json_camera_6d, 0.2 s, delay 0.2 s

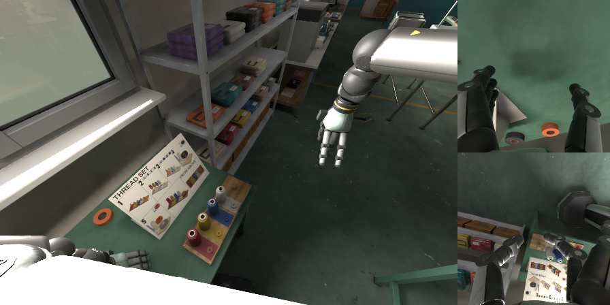R 335 -35 602, 1 64 77, -16 76 -63, 34, tips 0 -27 145, 23 103 129, 0 25 147, -23 102 130. L -375 435 617, -4 61 79, -87 36 -32, 126, tips 0 73 145, 23 -71 147, 0 -71 147, -23 -71 147. Base. Camera 1648, 0 -66 -75
{"right": {"position": [0.335, -0.035, 0.602], "rotation": [0.987, 0.119, -0.110, -0.162, 0.756, -0.634], "gripper": 0.034, "thumb": [0.000, -0.027, 0.145], "index": [0.023, 0.103, 0.129], "middle": [0.000, 0.025, 0.147], "ring": [-0.023, 0.102, 0.130]}, "left": {"position": [-0.375, 0.435, 0.617], "rotation": [0.483, 0.706, -0.518, -0.875, 0.360, -0.325], "gripper": 0.126, "thumb": [0.000, 0.073, 0.145], "index": [0.023, -0.071, 0.147], "middle": [0.000, -0.071, 0.147], "ring": [-0.023, -0.071, 0.147]}, "base": [0.000, 0.000, 0.000]}

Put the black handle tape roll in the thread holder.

{"right": {"position": [0.335, -0.035, 0.602], "rotation": [0.987, 0.119, -0.110, -0.162, 0.757, -0.634], "gripper": 0.034, "thumb": [0.000, -0.027, 0.145], "index": [0.023, 0.103, 0.128], "middle": [0.000, 0.025, 0.147], "ring": [-0.023, 0.103, 0.129]}, "left": {"position": [-0.435, 0.420, 0.639], "rotation": [0.523, 0.707, -0.476, -0.850, 0.393, -0.350], "gripper": 0.126, "thumb": [0.000, 0.072, 0.145], "index": [0.023, -0.071, 0.147], "middle": [0.000, -0.071, 0.147], "ring": [-0.023, -0.071, 0.147]}, "base": [0.000, 0.000, 0.000]}
